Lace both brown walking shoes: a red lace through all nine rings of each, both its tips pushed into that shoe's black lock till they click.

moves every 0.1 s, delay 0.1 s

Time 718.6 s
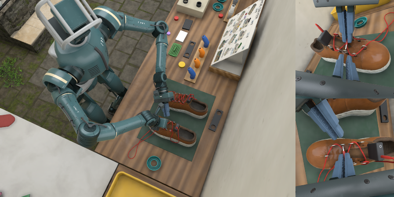C566 R519829361540590517589466469004e439743320 L523828372513551415419555521008e514784493

R502502504 L500502496505504513500
R502501504 L502502497503503510500
R502501504 L500503498502503508500e505471485
R502501504 L501502498502502507500
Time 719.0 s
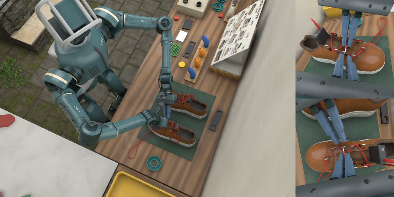C566 R520830363541590517589466469004e441744321 L524829370501556417414542528008e518768485

R503501506 L501504497502502507500
R504502507 L499504495501503508500
R503502505 L498504498501503507500
R501500502 L499501499
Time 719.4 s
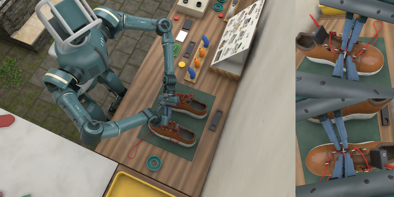C566 R521831365541590517589466469004e442744322 L524830369493557418411533531008e517774485

hold
hold
hold
R500500500 L500500500500500500492
hold
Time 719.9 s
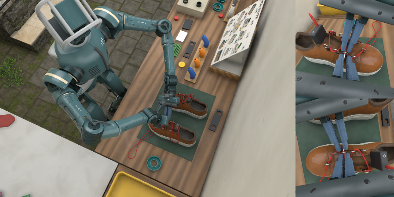C566 R521831365540590517589466469004e442744322 L524830369493557418411534531003e517774485

hold
hold
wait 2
R501500500500500500510
R501500500500500500506
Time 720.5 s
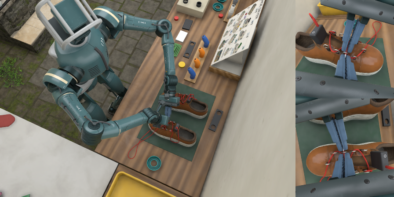C566 R521831365540590518589466469004e442744322 L524830369493557418411534531002e517774484

hold
hold
L501500502501500499500
L504501506502499499500e502488500
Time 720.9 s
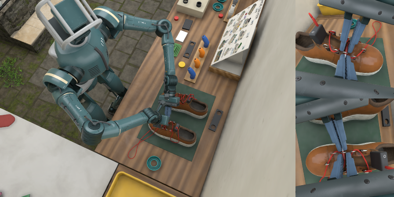C566 R521831365540590518589466469009e443744322 L524830369493557418411534531002e517774484

L506501510505498498500e503479500
L506500513509497497500
L504499513511496496500
L504497513511495496500
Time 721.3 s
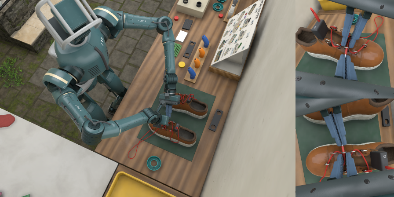C566 R521831365540590518589466469009e443744322 L526830374499566425411534531002e518761483

R499498499 L504496514511496496500
R497493498 L504496515510497497500
R496489500502499499500 L503494515507497498500e499486504
R497486505507498497500 L501490514505498498500e499490510
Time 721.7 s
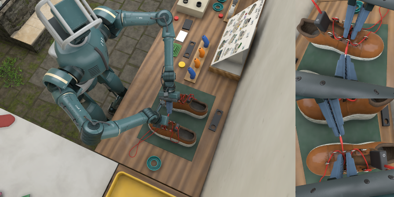C566 R520829365540590518589466469009e441743321 L527829379505575434411534532002e518750481

R499486511510496496503 L500488511503499499500e499492511
R501489517511495496500 L499490507e499493509
R505492523511496496500 L498493505e500497506
R508496528510496497500 L499495503
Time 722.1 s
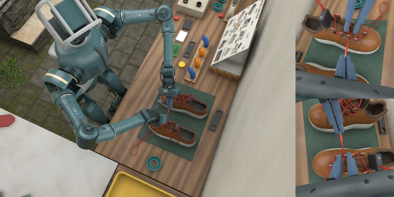C566 R521823372544583535589466469012e437747317 L527824384507577437411534532002e517747485

R508497526507497498500
R505499514 L500499500
R501499504501500499500
hold
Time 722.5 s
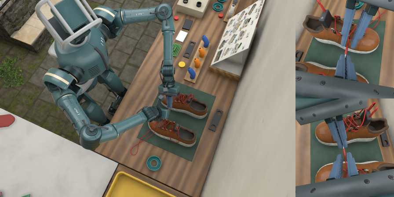C566 R523823379545579541589466469012e440749319 L527823384507577437411534532002e517747486

R500500499
R501501500501499500500
R502505501503499500500
R503507502504499500500
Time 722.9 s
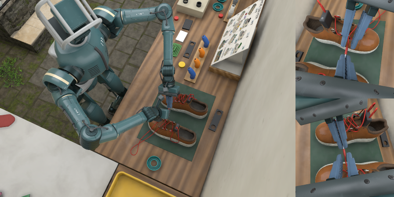C566 R523823379545579542589466469012e440751318 L527823384507577437411534532002e517747486

R504507503
R503506503
hold
hold
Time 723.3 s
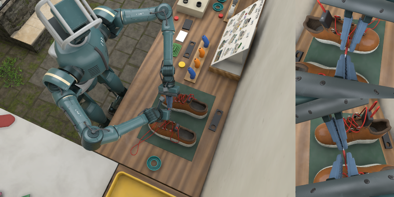C566 R524826380544578545589467469012e441754319 L527823384507577437411534532002e517747486

R500500500
R500500500500500500488
hold
hold
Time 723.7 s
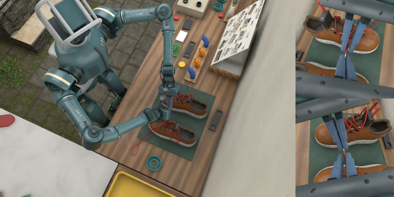C566 R525826380545578545589467469005e441754319 L527823384507577437411534532002e517747486

hold
hold
hold
L500500500500499500510
L500500500500499500507
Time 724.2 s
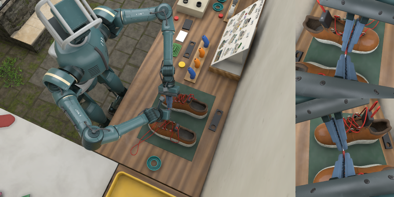C566 R524826380545577545589467469004e441754319 L527823384507577437411534531002e517747486

hold
hold
L501498503
L501493510
R500496499 L501491513
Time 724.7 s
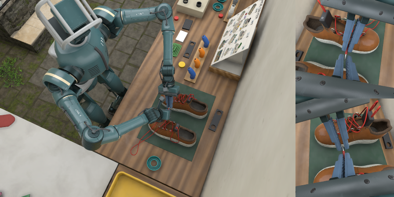C566 R524826380544578545589467469004e441754319 L527823385507577437411534531008e517746488

R500490497500501500500 L501494508
R499480493500503500500
R499466487500504500500
R498455483501505500500
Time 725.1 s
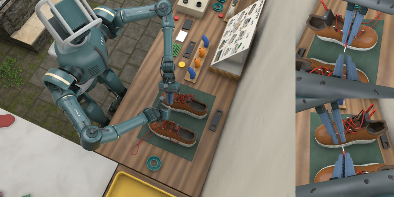C566 R524817377546578543588467466004e437749317 L527821388507577437411534531008e517745490

R497450482501505500500e481476493
R497450481500504499500e480476494
R497451480500503498500
R497451480501502496500
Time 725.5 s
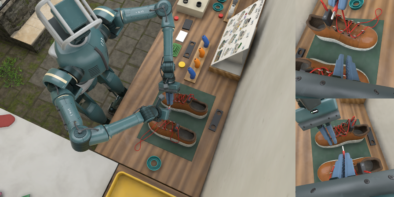C566 R523798369550577541585466460004e429740314 L527821388507577437411534531008e517745490

R496451479501501494500
R494451478500501492500
R493450477500501491500
R493450476501500491500e475495493
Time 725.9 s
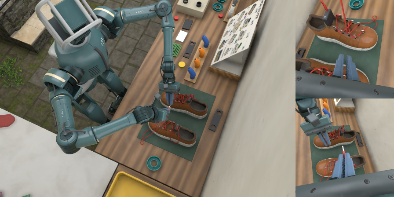C566 R521777360558571540580458458004e418737310 L527821388507577437411534531008e517745490

R493451475501500490500e476496494
R493452473502501490500e477498495
R492453471502501490500
R491455468502501490500
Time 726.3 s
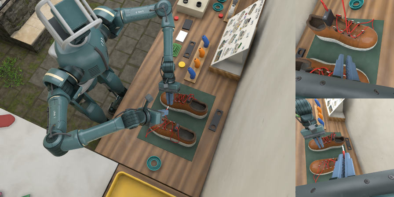C566 R518753347569560541572446456004e408736308 L527821388507577437411534531008e517746490

R490458465502502489500
R490460464503502489500
R490461465503502490500
R493461473502502491500
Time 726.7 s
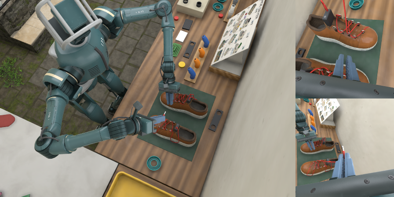C566 R514736332578547541562438452004e401739306 L527821388507577437411534531008e517745490

R496461485502502493500e497492502
R499465495502501496500
R500476499501501498500
R498495501
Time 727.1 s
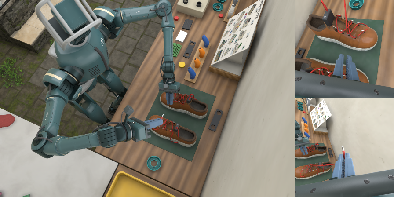C566 R513721328582540540556435449004e401735307 L527821388507577437411534531008e517745490

R494520502499500501500
R490540503499499503500
R489549503499499504500
R489551504499499505500
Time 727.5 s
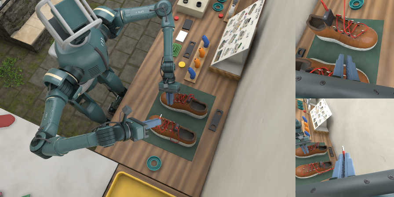C566 R509732329581542540558436450004e395741305 L527821388507577437411534531008e517745490

R489553504500498505500e483515497
R490555504500498506500
R492556504501498506500
R495556505501498506500 L500500500
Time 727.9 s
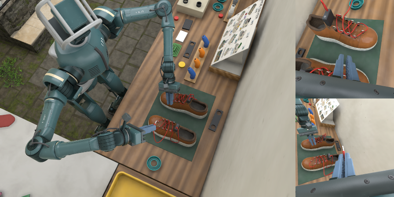C566 R505755331577549542564440452004e389748304 L527821388507577437411534531008e517745490

R499555504501498505500
R501555504502499505500
R503556505502499505500e507508499
R504556505502499504500
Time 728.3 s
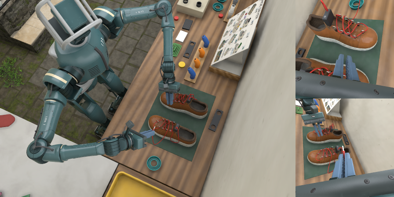C566 R504783333571554546570447452004e390753303 L527821388507577437411534531008e517745490

R505555505502499504500
R507554505502499505500
R510552506502498505500
R515550507502499504500
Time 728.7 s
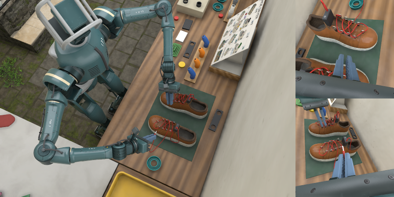C566 R507803335567556548574453452004e398759303 L527821388507577437411534531008e517745490

R522547508502499504500
R523539509501499504500 L500500498500501498500
R516526509501500502500e525510505 L499500494500502496500
R508515508501500501500e512503503 L497499486500503492500
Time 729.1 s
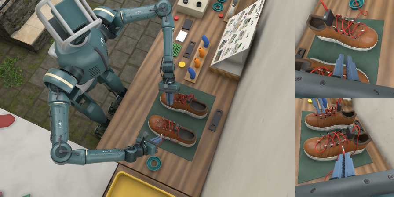C566 R516823340563559551578459452004e410766305 L527821387509577437413536532008e517745489

R504509507501500501500 L496498476501504486500
R503506507502500500500 L495499469502505481500
R502504506502500500500 L494498466503505479500e497500463
R501503505 L494497465503505479500
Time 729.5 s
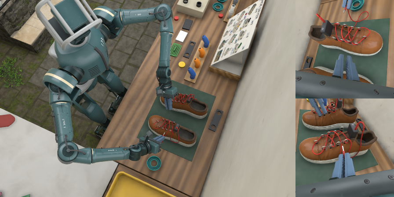C566 R517826342562558553578460451004e413767306 L525821377521575438424553538008e516744475

R501503505501500500500 L494496463503505479500
R502505506 L494497466504505482500
R502506506501499500500 L494498472503504487500
R502509506 L496501480502502492500
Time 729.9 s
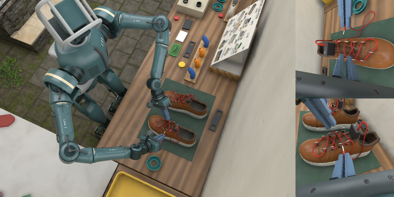C566 R518828345562557554578461451004e414769306 L522819361538570440446570547008e513745459

R502511505 L498509488501500496500e495505485
R501510504 L499511494
hold
R500501500
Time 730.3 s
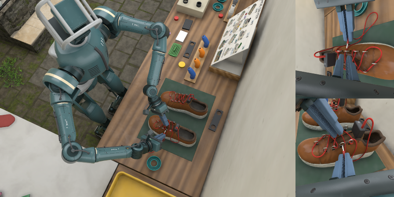C566 R518831346562557554578461451004e415771307 L521822357541569440449571548008e511748455

R500500500
hold
hold
R501500502502500500500 L501502500504498507500
R503500503503499499500 L502503499507496513500
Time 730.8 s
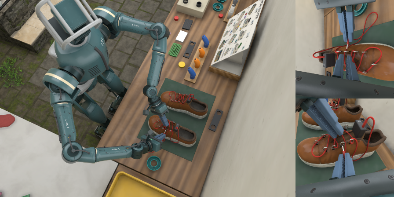C566 R518831347562556555578462451004e416771307 L522823358538572442445568549008e511747454

R504501503 L502502497507495515500
R504500504501500499500 L502503497507495514500
R503499506 L502504498506495512500
R503498506501500500500 L501505498505496511500
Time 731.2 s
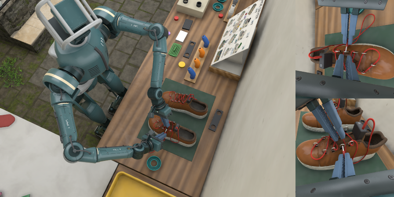C566 R520831348562555556578462451004e417773308 L523824356528583452431552550008e509746451

R503497507 L501506498504497510500
R503497508 L501506497504498509500
R502498506
hold
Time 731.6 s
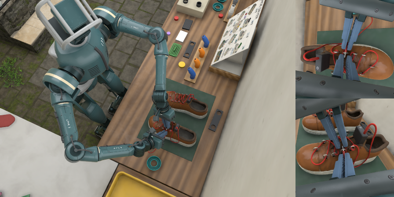C566 R521830351562554557578462451004e418772308 L523826355517589458423539550008e509751449

L499500500500499500500
L500500500
hold
L501500500500500500492
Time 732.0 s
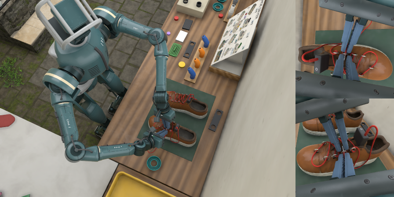C566 R521830352562554557578462451004e418772308 L523826355518589458422539549008e509751449

hold
hold
hold
hold
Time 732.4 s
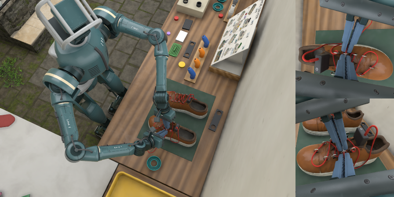C566 R521830352562554557578462451004e418772308 L523826355518589458422539549002e509751449

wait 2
R500500499500500500510
R500500499500500500506
R500500500
hold
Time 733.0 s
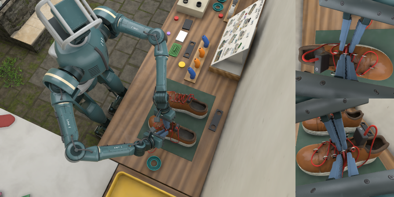C566 R521830351562554557578462451009e418772308 L523826355518589458422539549002e509751449

L501498503
L503496508502499498500
L504494511504498497500
L504493511504498497500
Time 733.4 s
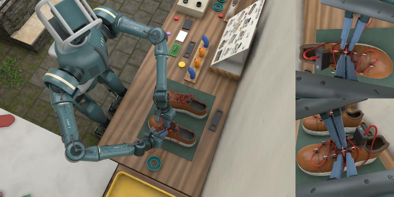C566 R521830351562554557578462451009e418772308 L524825358520590461422539549002e509749450

L504492511504498498500
R499500499 L503491512
R496496498 L503491512500500501500
R493491496 L502491511496502502500
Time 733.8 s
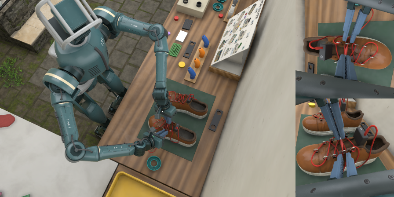C566 R521830351562554557578462451009e417772308 L525821362522591464422539549002e510745453

R493486499499501501503 L502492508495503503500
R496483507498501501500 L501495505496502503500
R503482518498501501500 L500498503498501502500
R509486527498500501500 L499498501
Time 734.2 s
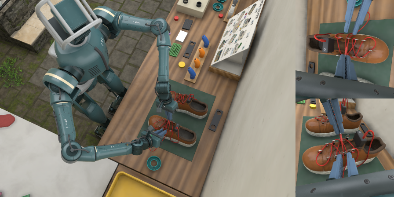C566 R519824352562556555578462450012e417765307 L526819366518589458422539549002e513745459

R510491524499500501500
R505496512
hold
R500500500
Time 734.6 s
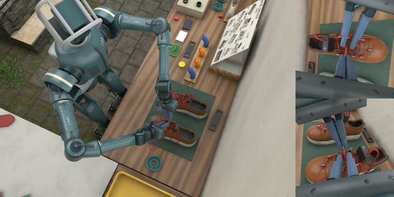C566 R522820360562557554578462451012e421762308 L526818366518589458422539549002e513744460

hold
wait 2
L500501501
hold
hold
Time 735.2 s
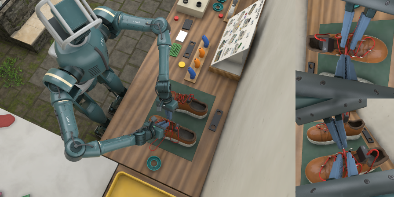C566 R522820360562557554578462451012e421762308 L526818366518589458422539549002e513745460

hold
R501502502500500499500
R503505504501499498500
R505506506
R505504505
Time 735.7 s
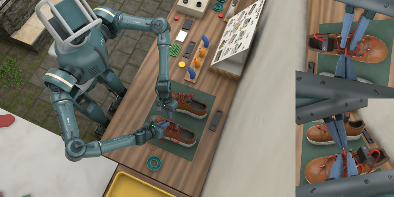C566 R523822362562556555578461451012e422764308 L526818366518589458422539549002e513745460

R503502503
hold
hold
R500499500500500500488
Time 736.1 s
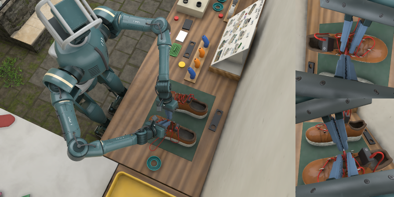C566 R524823362562555555578461451012e423765309 L526818366518589458422539549002e513745460

hold
R500500500
hold
hold
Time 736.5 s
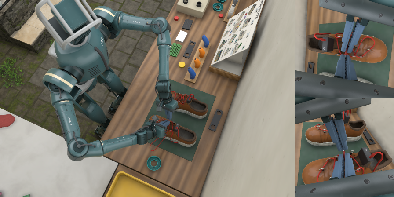C566 R524823362562555555578461451004e423765309 L526818366518589458422539549002e513745460

hold
L500500499500500500510
L500500499500500500507
L500500500
hold
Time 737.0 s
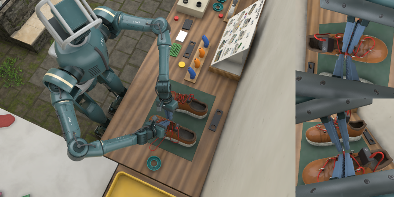C566 R524823362562556555578461451004e423765309 L526818366517589458422538549008e513745460

L500496503
L500489508
R501500500499500500500 L501488509498500499500
R501499499497500501500 L501494506496500499500e501491511
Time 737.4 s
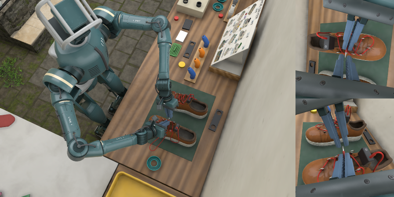C566 R524823362562556555578461451004e423764309 L526815368518588457422540549008e513742463

R501499498493501503500 L502500502491500498500e502495511
R502499497489501504500e517463508 L503502500486500496500
R503497496486501505500 L504503500482500495500
R503497495484501506500 L504503500480501495500e509519525
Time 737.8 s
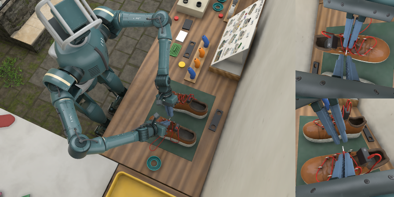C566 R525822361559568543580458457004e429751312 L528816369523575438425554538008e515742469

R503497494484501507500 L503503499480501495500e511536529
R504497494484501507500e521463524 L504503499480501495500
R504497494484500507500e518473522 L505503498479501495500
R504498494484500507500e516479521 L506504498479501495500e497570532
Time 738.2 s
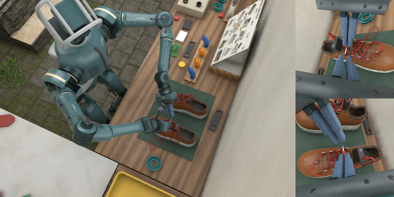C566 R526821358553580528584457466004e438735321 L529817368526555421429567523008e518761482

R504498494487500506500e513487517 L506505499483501496500e490568526
R504498495491500505500e509495510 L507505500488500496500e488555518
R504502495495500503500e505504503 L507507500493499497500e488540510
R503509496e503512497 L506511500e490527504
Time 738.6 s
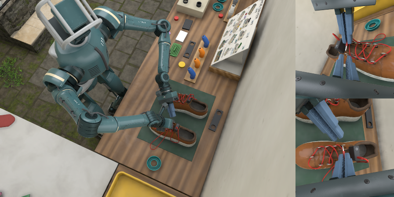C566 R528821356546587515587459473004e442732326 L532819368529538412433573510008e514784491

R502511497e501513495 L504511500499500500500e494516501
Re500507497 Le497508500
L500501500
hold
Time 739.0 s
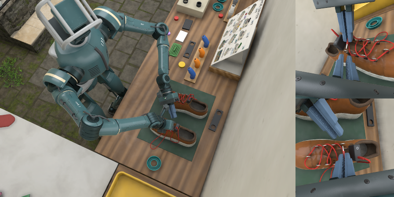C566 R528823355547587515587458473004e442736325 L533821368528537412433573509008e512788491

hold
R501502501e501504499 L501502498504502507500e507483495
R502503502e501507498 L500503497507504513500
R503504503e502507499 L501501496507504515500
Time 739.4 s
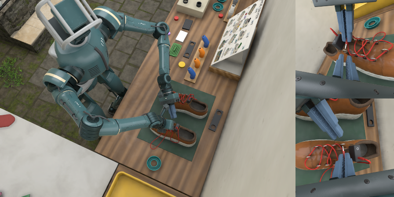C566 R529824356546587515587459473004e443737324 L533822367522544413427566515008e515781488

R503503504e502507499 L500503496506504514500
R503502505e502505500 L501502496505503512500
R502502504e502504500 L500503496504503510500
R503502506e503505501 L502503497503503509500e492439454
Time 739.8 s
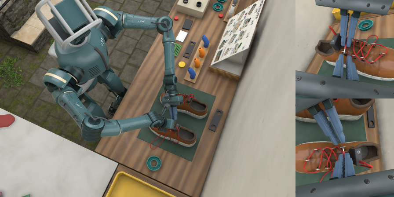C566 R530825358546587515587459473004e444739324 L533824365507553416416549524008e518757476

R503502507e504505502 L504502497503502508500
R503501507e503503502 L502503498503502507500
R502500504e501503500
L500502500500501501500
